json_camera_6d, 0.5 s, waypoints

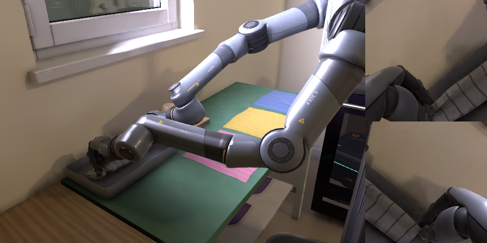R -124 56 1060, -32 72 61, -77 -58 28, 0, tips 16 44 124, 24 55 125, 6 56 125, -13 47 121. L -240 123 926, -29 71 64, 71 61 -35, 0, tips 17 -45 122, 24 -58 124, 6 -54 125, -13 -50 121. Base. Camera 1344, -3 -90 -43
{"right": {"position": [-0.124, 0.056, 1.060], "rotation": [-0.556, 0.376, -0.741, -0.766, -0.578, 0.282], "gripper": 0.000, "thumb": [0.016, 0.044, 0.124], "index": [0.024, 0.055, 0.125], "middle": [0.006, 0.056, 0.125], "ring": [-0.013, 0.047, 0.121]}, "left": {"position": [-0.240, 0.123, 0.926], "rotation": [0.643, -0.351, 0.681, 0.708, 0.612, -0.353], "gripper": 0.000, "thumb": [0.017, -0.045, 0.122], "index": [0.024, -0.058, 0.124], "middle": [0.006, -0.054, 0.125], "ring": [-0.013, -0.050, 0.121]}, "base": [0.000, 0.000, 0.000]}

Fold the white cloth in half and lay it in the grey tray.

{"right": {"position": [-0.116, 0.066, 1.058], "rotation": [-0.556, 0.373, -0.743, -0.776, -0.553, 0.303], "gripper": 0.000, "thumb": [0.023, 0.084, 0.100], "index": [0.022, 0.031, 0.112], "middle": [0.006, 0.040, 0.118], "ring": [-0.012, 0.047, 0.121]}, "left": {"position": [-0.232, 0.133, 0.924], "rotation": [0.643, -0.351, 0.681, 0.718, 0.587, -0.374], "gripper": 0.000, "thumb": [0.022, -0.078, 0.102], "index": [0.023, -0.038, 0.115], "middle": [0.006, -0.041, 0.118], "ring": [-0.013, -0.050, 0.121]}, "base": [0.000, 0.000, 0.000]}
